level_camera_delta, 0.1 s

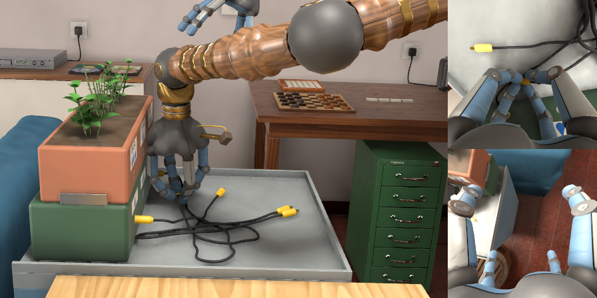R -23 200 1596, -47 87 -14, 46 37 81, 195, tips 0 -110 179, 109 0 179, 0 109 179, -109 0 179. L -80 482 1224, 4 99 11, 42 9 -90, 20, tips 0 22 178, 14 1 174, 1 -18 177, -18 -3 177. Camera 510, 1 30 96, 100 -3 0

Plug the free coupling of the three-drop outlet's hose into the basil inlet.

R500500500t500500500i500500500 L500494502500492500485t500493497i496499498m499509495r508502495
